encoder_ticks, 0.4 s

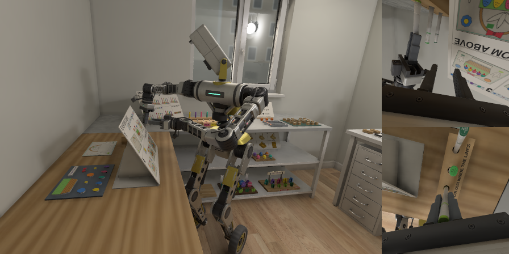R joints 108 112 -105 137 -98 90 -140, 257 -410 140, 14 -4 -99, -27 -96 0, 12. L joints 56 -3 -98 102 -33 -39 -92, 308 -285 177, 39 -92 0, 92 39 0, 34. Torso joints 356. Base. Camera 1081 583 495, -76 -58 -29, -61 79 4
3275,3327,859,3604,928,3074,460,12,2682,2015,933,3204,1674,1603,996,34,356,0,0,2048

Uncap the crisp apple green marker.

3345,3234,967,3585,1076,3196,431,0,2681,2015,933,3203,1674,1603,996,34,357,0,0,2048
